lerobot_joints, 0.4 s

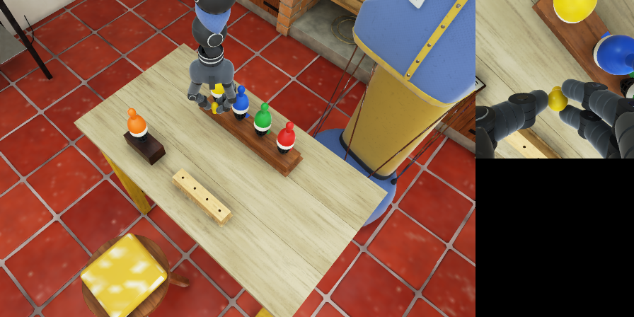R joints 117 42 -121 121 -69 10 20, 657 -222 181, 1 1 -100, -83 56 -1, 12, tips 0 -18 177, 15 16 178, -15 16 178. Torso joints 735. Base. Camera 981 292 992, -30 -36 -88, -80 60 2
{"j1.pos": 116.7, "j2.pos": 41.8, "j3.pos": -120.9, "j4.pos": 121.0, "j5.pos": -69.1, "j6.pos": 9.8, "j7.pos": 20.0, "grip.pos": 8, "thumb_x.pos": 0.0, "thumb_y.pos": -18.0, "thumb_z.pos": 176.7, "index_x.pos": 15.2, "index_y.pos": 16.5, "index_z.pos": 178.3, "middle_x.pos": -15.2, "middle_y.pos": 16.1, "middle_z.pos": 178.2, "t1.pos": 734.5, "forward.pos": 0.0, "left.pos": 0.0, "turn_left.pos": 0.0}

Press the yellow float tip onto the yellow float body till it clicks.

{"j1.pos": 122.5, "j2.pos": 49.9, "j3.pos": -122.6, "j4.pos": 127.8, "j5.pos": -72.5, "j6.pos": 11.7, "j7.pos": 18.0, "grip.pos": 0, "thumb_x.pos": 0.0, "thumb_y.pos": -12.4, "thumb_z.pos": 174.3, "index_x.pos": 15.2, "index_y.pos": 12.2, "index_z.pos": 177.0, "middle_x.pos": -15.2, "middle_y.pos": 10.7, "middle_z.pos": 176.7, "t1.pos": 734.4, "forward.pos": 0.0, "left.pos": 0.0, "turn_left.pos": 0.0}
